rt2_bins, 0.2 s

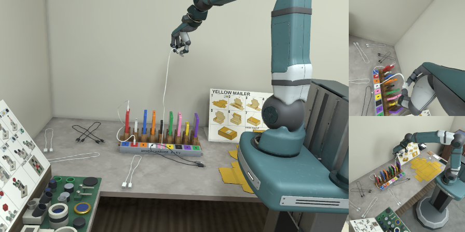R 325 -446 509, -11 0 -99, 60 -79 -7, 4, tips 19 33 107, 18 59 109, 6 45 63. Base. Camera 427 745 707, -8 -93 -37, -99 5 10

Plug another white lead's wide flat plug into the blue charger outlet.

0 128 127 129 127 128 129 255 128 128 128 128 128 128 128 128 128 128 128 128
